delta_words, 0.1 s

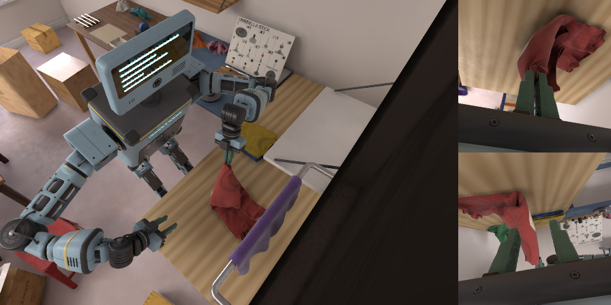R -261 918 339, 49 58 65, -80 0 60, 40. L -37 843 562, -13 94 -32, 83 -7 -55, 4. Base. Camera 1854, -3 81 58, 100 4 0

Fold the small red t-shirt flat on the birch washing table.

R right 0 L right 0 tipaway 0 close 2
